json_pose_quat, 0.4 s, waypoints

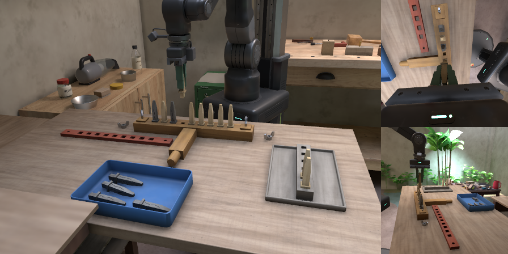R 440 18 170, 0 0 -100, -91 -41 0, 13. Base. Camera 1161 692 469, -68 -61 -41, -65 76 -4
{"arm": {"position": [0.440, 0.018, 0.170], "rotation": [0.000, -0.839, 0.544, 0.000], "gripper": 0.013}, "base": [0.000, 0.000, 0.000]}

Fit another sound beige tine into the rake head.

{"arm": {"position": [0.442, 0.013, 0.131], "rotation": [0.000, -0.844, 0.536, 0.000], "gripper": 0.000}}
